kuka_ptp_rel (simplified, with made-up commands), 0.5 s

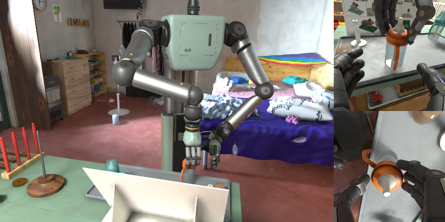R joints 61 32 -93 101 -76 -28 166, 418 -134 117, 0 -1 -100, 99 -17 0, 59, tips 0 -44 145, 23 21 146, 0 33 146, -23 28 147. L joints 29 27 -120 83 57 -2 135, 365 -52 83, 63 -75 -21, -77 -64 2, 92, tips 0 58 146, 23 -52 147, 0 -51 147, -23 -53 147. Torso joints 893. Base. Camera 1285 -505 645, -91 27 -31, 28 96 1

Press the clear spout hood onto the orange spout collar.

R: PTP_REL {A1 12.27, A2 4.42, A3 -8.05, A4 6.71, A5 2.02, A6 8.28, A7 3.56}
R: GRIP(91.1)
R: SET_thumb({thumb_x 0.0, thumb_y -9.5, thumb_z 0.1})
R: SET_index({index_x 0.0, index_y 21.4, index_z 0.5})
R: SET_middle({middle_x 0.0, middle_y 12.2, middle_z 0.1})
R: SET_ring({ring_x 0.0, ring_y 14.6, ring_z -0.2})
L: PTP_REL {A1 4.43, A2 8.33, A3 7.98, A4 22.25, A5 -8.43, A6 -36.16, A7 6.71}
L: GRIP(80.4)
L: SET_thumb({thumb_x 0.0, thumb_y -1.9, thumb_z -0.1})
L: SET_index({index_x 0.0, index_y 2.0, index_z 0.0})
L: SET_middle({middle_x 0.0, middle_y 1.4, middle_z 0.0})
L: SET_ring({ring_x 0.0, ring_y 2.0, ring_z 0.0})
SET_torso({t1 -1.0})
